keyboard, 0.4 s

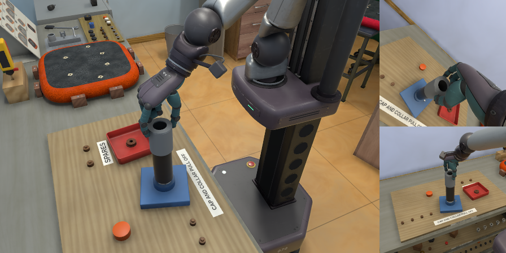R -70 464 539, -3 100 -1, -86 -3 -51, 32, tips 15 15 124, 16 79 125, 6 45 63, -10 43 56, -22 42 51. Camera 1478, 0 65 76, 100 0 0

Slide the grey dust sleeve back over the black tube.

> d1 f40 x15
